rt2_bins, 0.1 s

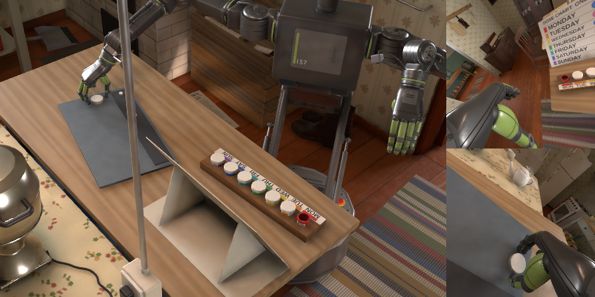R 224 -733 26, -2 0 -100, 68 -74 -1, 51, tips 15 13 124, 24 79 126, 6 79 126, -10 40 66, -21 39 60. L 437 246 285, 0 0 -100, -100 0 0, 96, tips 15 12 123, 21 -106 124, 4 -106 125, -13 -107 122, -28 -104 102. Base. Camera 1689 77 1262, -72 -17 -67, -26 96 4

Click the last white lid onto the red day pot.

0 128 128 128 128 128 128 119 128 128 128 128 128 128 128 128 128 128 128 128 128 128 128 128 128 128 128 128 128 0 128 128 128 128 128 128 128 128 128 128 128 128 128 128 128 128 128 128
